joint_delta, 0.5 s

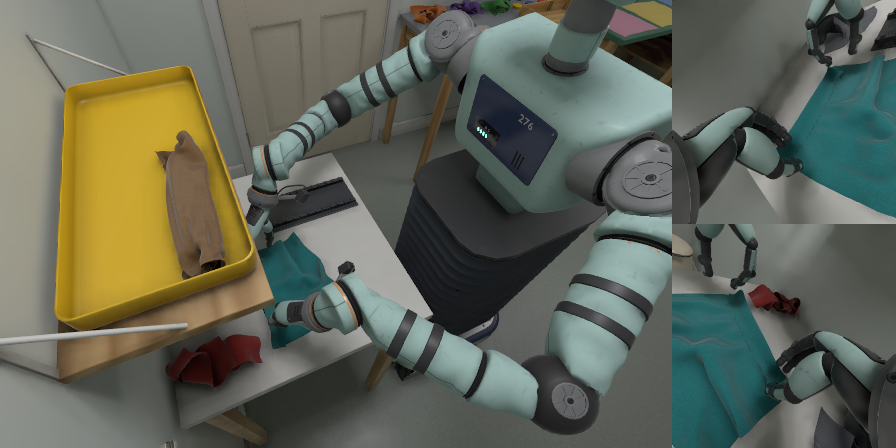R joints 51 33 -35 87 69 -77 39, 583 -97 57, -6 11 -99, 88 48 0, 26, tips 13 20 104, 18 58 105, 3 58 105. L joints 61 43 -56 91 69 -64 54, 572 86 58, -6 -12 -99, -91 42 0, 26, tips 13 -20 105, 18 -59 105, 4 -58 105. Torso joints 227. Base. Camera 613 335 709, -26 -53 -80, -91 41 3

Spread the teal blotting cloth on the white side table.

R427562508652481457597501t500500500i500500500m500500500 L449520491690397340784501t500499500i500500500m500500500
